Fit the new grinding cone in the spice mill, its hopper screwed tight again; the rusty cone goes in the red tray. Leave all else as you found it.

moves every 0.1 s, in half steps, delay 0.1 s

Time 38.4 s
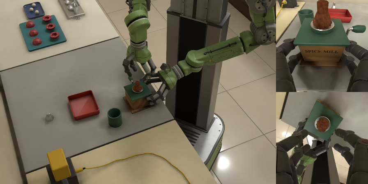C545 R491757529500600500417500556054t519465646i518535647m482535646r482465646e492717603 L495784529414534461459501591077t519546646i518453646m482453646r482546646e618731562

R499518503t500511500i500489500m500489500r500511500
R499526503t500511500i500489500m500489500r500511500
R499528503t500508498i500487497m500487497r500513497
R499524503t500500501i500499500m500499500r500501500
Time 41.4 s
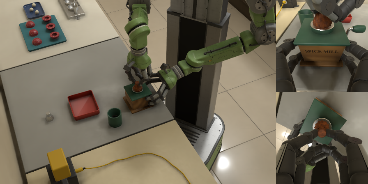C545 R490765530500600500417500556011t519487645i518514646m482505645r482495645e492721604 L495784529414534461459500591077t519546646i518453646m482453646r482546646e618731562

R500482500t500517493i500475488m500476486r500523487
R501478502t500520490i500470484m500472482r500528482
R501476502t500524487i500465479m500468478r500532478
R500476500t500527484i500462475m500464473r500536473
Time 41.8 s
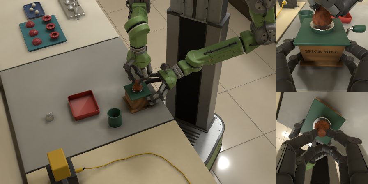C545 R490762530500600500417500556011t519486646i518514646m482505645r482495645e492720604 L495784529414534461459500591077t519546646i518453646m482453646r482546646e618731562

R500470500t500530482i500458471m500461469r500539469
R501470502t500533479i500455467m500458464r500542465
R501472502
R502482504
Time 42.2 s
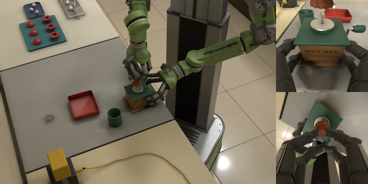C545 R490757530500600500417500556010t519487645i518514646m482505645r482496645e492717603 L495784529414534461459500591077t519546646i518453646m482453646r482546646e618731562

R499488503
hold
hold
hold
R490500498500504500500
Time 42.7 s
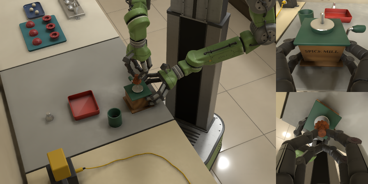C545 R490755530500600500417500556010t519487645i518514646m482505645r482496645e492716603 L495784529414534461459501591077t519546646i518453646m482453646r482546646e618731562

R476500496500508500500
R453500494500514500500
R430502490500518500500
R416508488500522500500
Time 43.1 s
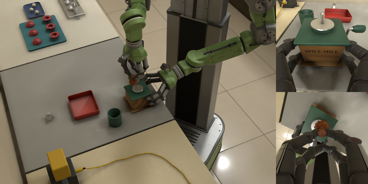C545 R483756529500600500421500562010t519487645i518514646m482505645r482496645e491716601 L495784529414534461459501591077t519546646i518453646m482453646r482546646e618731562

R411514486499526503500
R409522487499526503500
R411530486499526503500
R411536486501526502500
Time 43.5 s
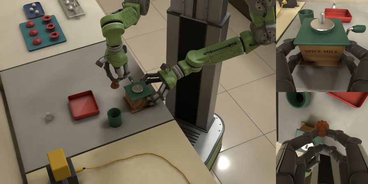C545 R464760526501600500434500575010t519487645i518514646m482505645r482496645e488718594 L495784529414534461459501591077t519546646i518453646m482453646r482546646e618731562

R413538487498526501500
R413538487498526501500
R415538486499526503500
R420534488499524503500
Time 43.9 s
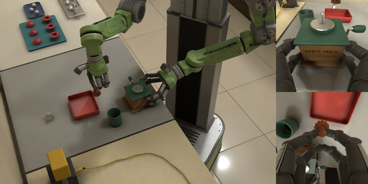C545 R445768522501600501450500587010t519487645i518514646m482505645r482496645e481721587 L495784529414534461459501591077t519546646i518453646m482453646r482546646e618731562

R430530490499522503500
R450522494499516503500
R471512496499510503500
R488504499
